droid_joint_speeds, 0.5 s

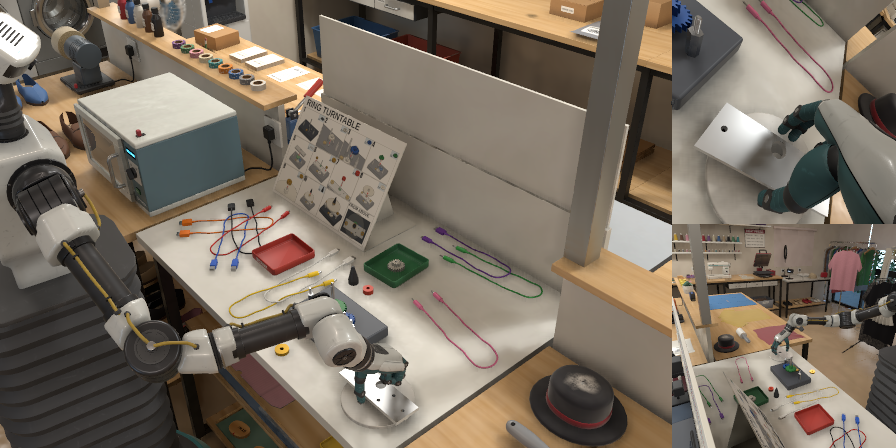R joints 13 55 76 66 -59 -22, 467 -572 894, 0 0 -100, 99 12 0, 68, tips 15 4 125, 24 87 126, 6 87 125, -10 42 57, -22 41 51. Torso joints 390. Camera -87 -1423 1955, 41 73 -55, 86 -51 -5

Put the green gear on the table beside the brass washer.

[-0.04, 0.14, 0.16, 0.06, -0.05, 0.15, 0.52, -0.001, 0.034, 0.000, -0.001, -0.035, 0.001, 0.000, -0.035, 0.000, 0.000, -0.004, 0.013, 0.001, -0.003, 0.011, 0.000]
